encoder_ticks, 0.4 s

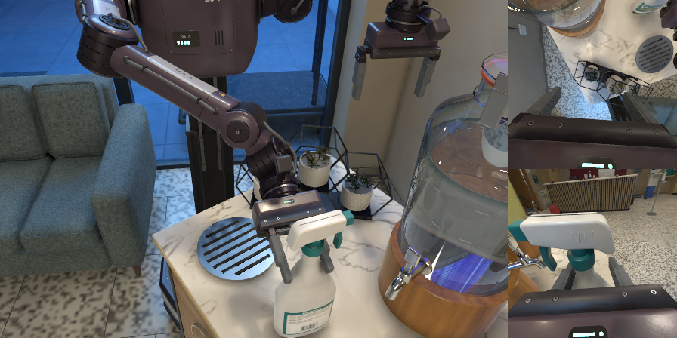R joints 93 -9 -116 59 -27 -44 138, 727 150 179, 93 16 -34, 17 -98 0, 56. L joints -18 142 24 98 -77 47 124, 463 346 333, 0 0 -100, 0 -100 0, 110. Torso joints 887. Camera 1090 26 680, -77 9 -63, 11 99 0
3101,1948,734,2719,1736,1544,3615,56,1845,3664,2325,3165,1166,2588,3455,110,887

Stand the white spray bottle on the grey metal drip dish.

3101,1950,733,2719,1737,1545,3615,38,1843,3666,2326,3163,1167,2589,3456,110,887
